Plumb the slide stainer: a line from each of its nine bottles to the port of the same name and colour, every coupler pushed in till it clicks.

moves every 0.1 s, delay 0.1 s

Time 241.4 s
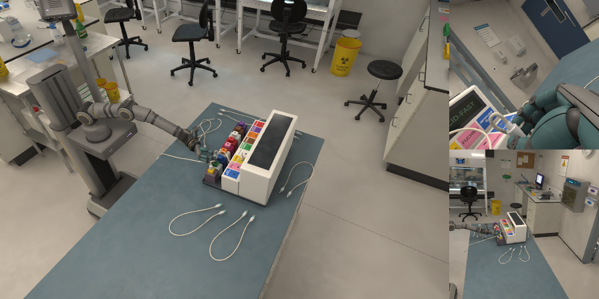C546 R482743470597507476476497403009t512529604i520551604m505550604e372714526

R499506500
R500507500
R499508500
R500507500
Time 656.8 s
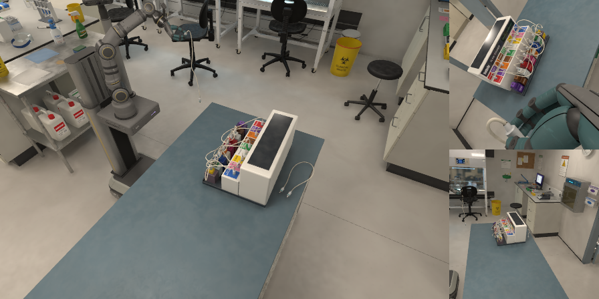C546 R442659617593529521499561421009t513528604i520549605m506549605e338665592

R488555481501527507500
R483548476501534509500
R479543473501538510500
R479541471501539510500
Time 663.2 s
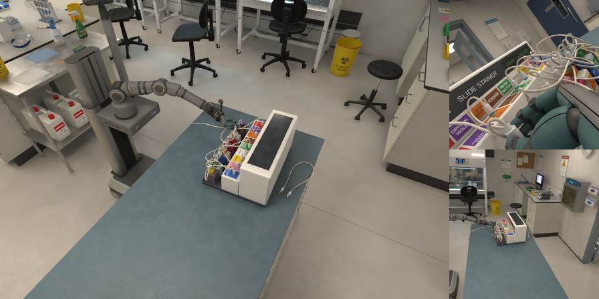C546 R513749535597508477477498403009t513528604i520549606m506549605e403721588

R499503499t503526489i498486494m499487493
R499506499t505537479i496480490m498481489
R499509500t505538478i496479490
R500511499t505538477m497481489
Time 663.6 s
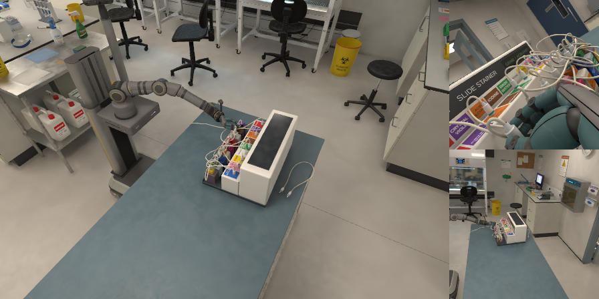C546 R513749535597508477477498403007t513528604i521548605m506548605e403721588

R500513499t505538477i495479490m497480489
R500516499i496478489
R500519499
R500521499
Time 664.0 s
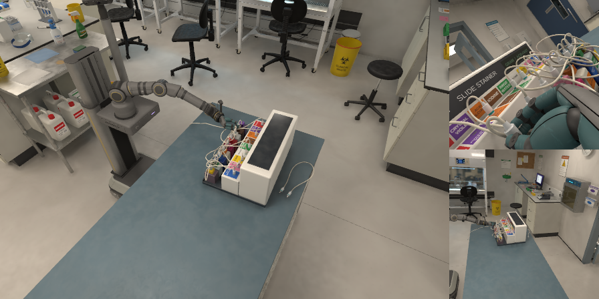C546 R513750535597507476476497403007t515529604i520549606m507548605e403723588

Rt503538477i494477489m497479488
hold
R501519498
Rt502538476i493476488m496477486
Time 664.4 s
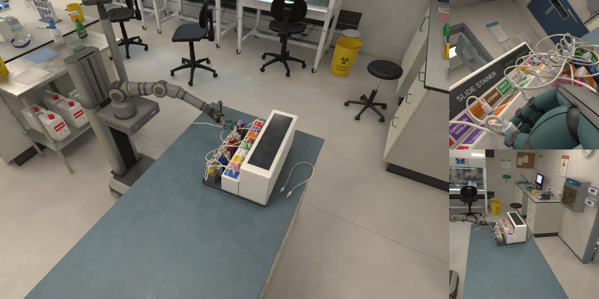C546 R513750535597506476476497403007t517530604i522549606m507549606e403724588

hold
hold
R501520498
R501521498
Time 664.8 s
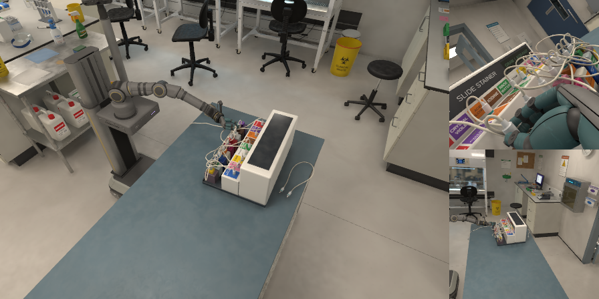C546 R513750535597505476476496403006t517530604i522549606m507549606e403724588

hold
hold
R501521498
hold
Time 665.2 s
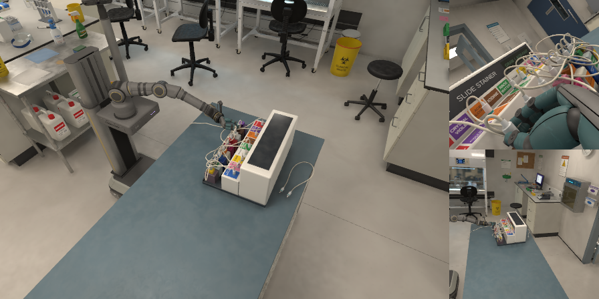C546 R513750535597505476476496403006t517530604i522549606m508549606e403725588

hold
R501522498
R501523498
hold
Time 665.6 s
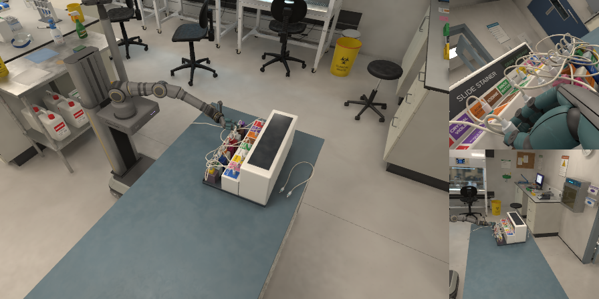C546 R513750535597505476476496403006t517530604i522549606m508549606e403725588

hold
hold
R500511498t501535480i494477490m495479488
R499501499t498522490i496488495m497488493
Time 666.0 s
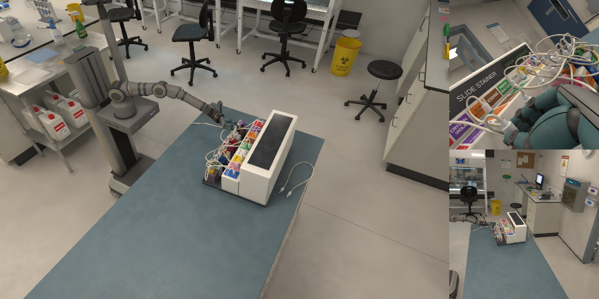C546 R513751535597505476476496403006t518530604i522549606m508549606e403725588

R499499499t495502499i498501498m497501498
R500499499502500503500t495493501i500507499m497507499
R500497499503500506500t495492500i500507499m498507499
R500495498504500510500t496492500m498506499
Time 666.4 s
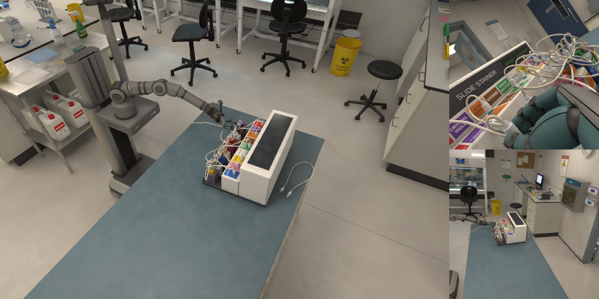C546 R513750535597507477477497403010t516529604i520551606m507551606e403721588

R500492498506501514500t499497500i500502500m498506500
R501490498507501516500
R502489499507501516500
R502491499506500514500i500499500m501500500
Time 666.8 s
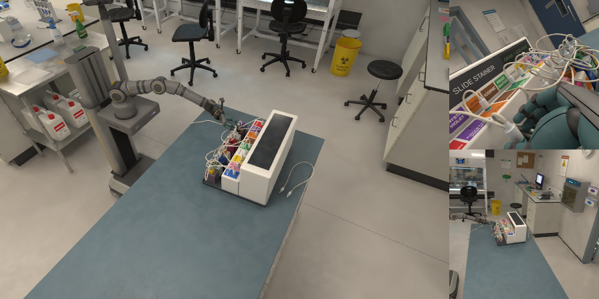C546 R513749535595521476476499403023t512522604i520557605m504558605e402717587

R501493499m501498500
R500497499502499505500
Rm500498500
hold
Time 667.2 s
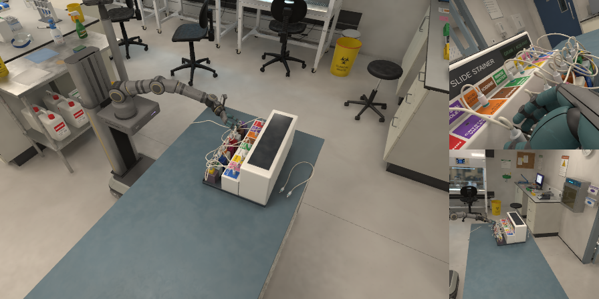C546 R514747535591534478476501403022t512522604i520556605m505557605e401715584

hold
hold
hold
hold
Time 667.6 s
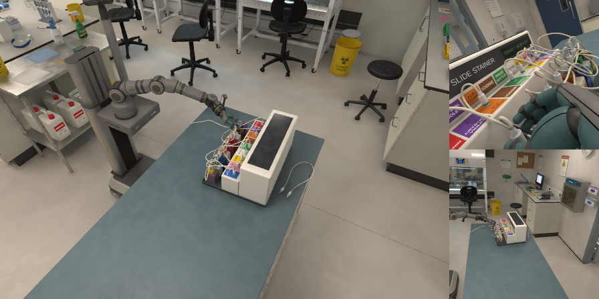C546 R514747535591534478476501403022t512522604i520556605m505556605e401714584

Rt500502500i500499500m500499500
Rt500505500i500495500m500496500
hold
Rt500505500i500495500m500496500
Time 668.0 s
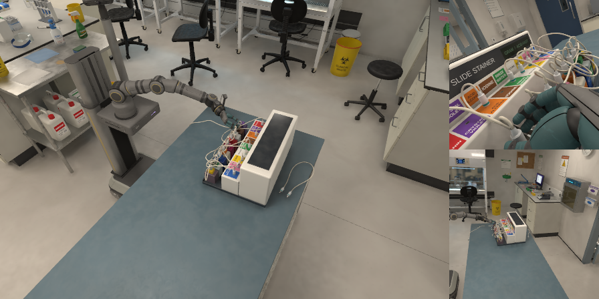C546 R514747535591534478477501403018t512524604i520554605m505555605e401714584

Rt500505500i500495500m500496500
Ri500495500m500495500
Rt500499500i500495500m500495500
Ri500494500m500494500
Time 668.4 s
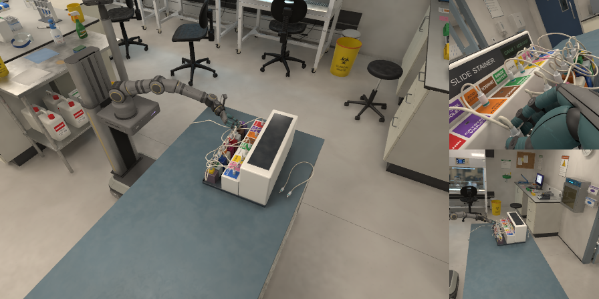C546 R514747535591534478476501403010t513528605i520548605m505552606e401714584

Ri500494499m500493499
Ri499493499m500495499
Ri499494498m500498498
Rt501512497i498495498m500493496
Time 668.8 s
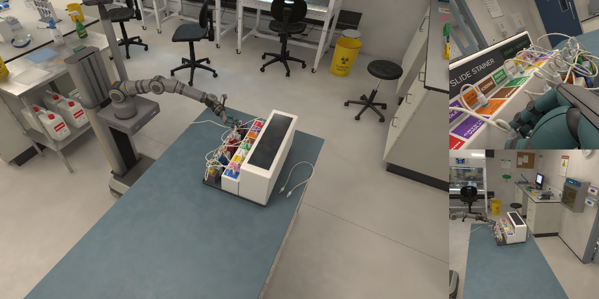C546 R513747535591534478476501403009t512525605i521543606m505549607e401714584

Rt503523492i497491496m499488494
Rt504532485i495487493m498484491
hold
Rt503524490i496490496m498486494
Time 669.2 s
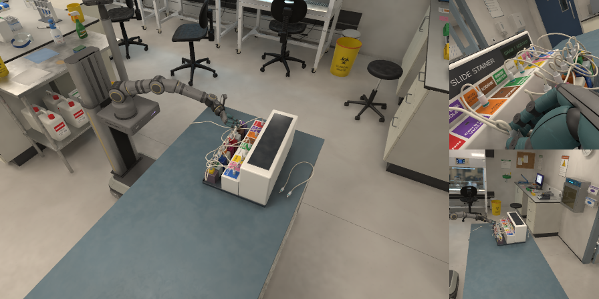C546 R514747535591534478476501403004t512528604i521541605m507549606e401714584

hold
Rt503527488i496490495m495484492
Rt504530486i495487494m495482491
Ri495488494
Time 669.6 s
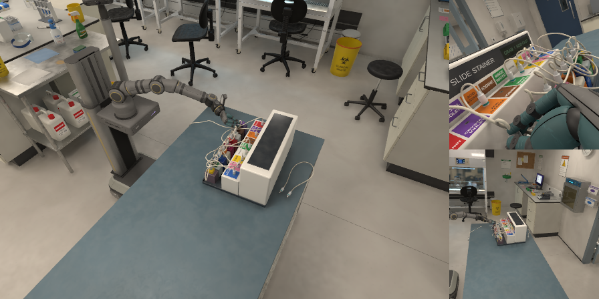C546 R513747535591534478476501403003t512528604i520540605m509549606e401714584

Rt504531486m495481491
R501502499i495488494
R501505499
R501507499
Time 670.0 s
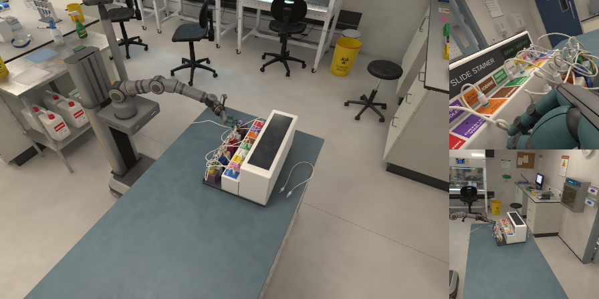C546 R513747535591534478476501403002t512529604i519539604m507549607e401714584

R501510499
R501512499
R501514499
R502516499
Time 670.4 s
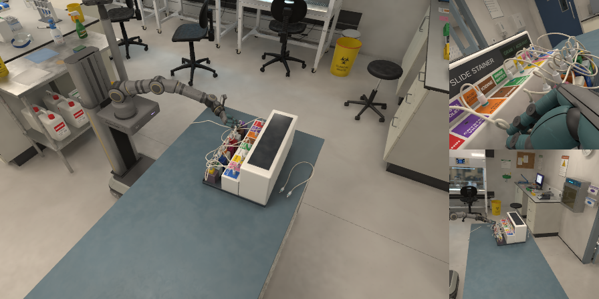C546 R513747535592534478476501403002t513529605i521539605m507549607e401715584

R502518499
R502518499
hold
hold
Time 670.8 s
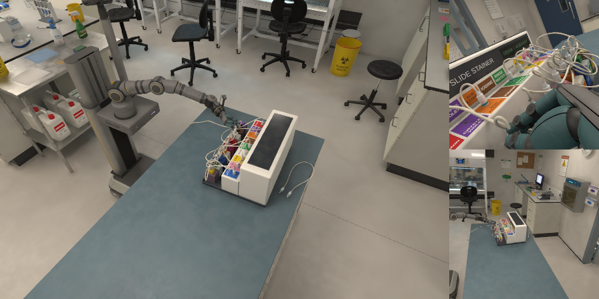C546 R513748535592532478477501403003t515529605i521540605m508549607e401716584

Rt502531485i493486493m496479489
hold
hold
R501507499
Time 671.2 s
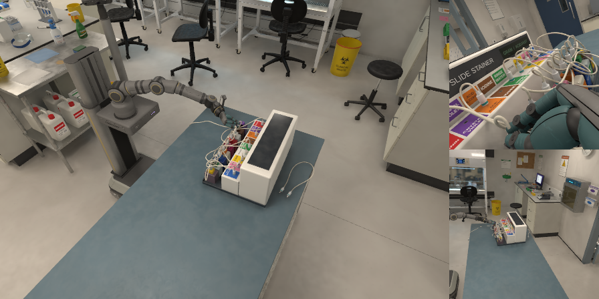C546 R513748535592532478477501403003t515530605i522540605m507549607e401716584

R500500499t501526488i495490495m498484491
R499498500t499509496i498502499m499497496
Rt498492500i499517501m501509498
R499498500t498488500i500519501m504513499
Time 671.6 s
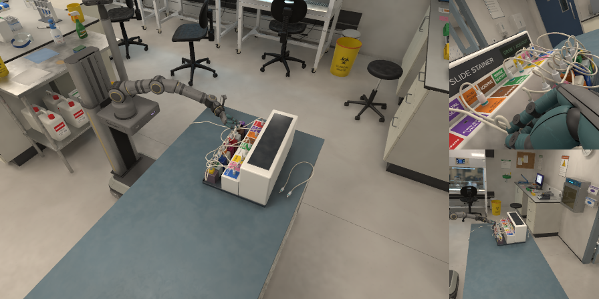C546 R513748535592534478477501403004t514529605i521541605m502549607e401714584

R498498498t498485500i501520500m502512499
R493496497t499492500i501520500m501509499e498491505
R487494496t500497500i499520500m500502500
R476490498i499520500
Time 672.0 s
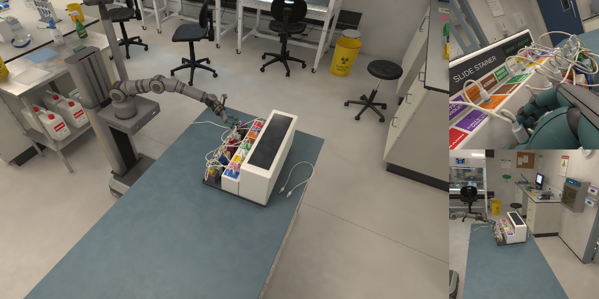C546 R514747537592535479478501403028t512517604i520552604m506563605e401713585

R466486499i499519500m500498500
R468487506i500500501
R474490506i501492501m500499500
R483493502i501491501
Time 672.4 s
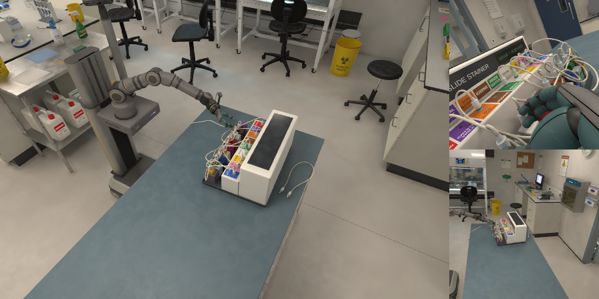C546 R506744537592534479477501403038t512517604i519571604m506563605e397702589

Ri500494500
hold
Ri500499500
hold
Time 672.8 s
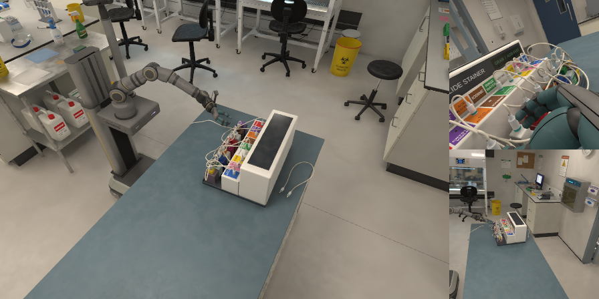C546 R501742538591534478477501403033t513517604i520562605m506562605e394697590

hold
R493501504500501500500t500494500i500506500m500506500
R485502510500502499500t500491500i500509500m500509500
R469503521499504499500
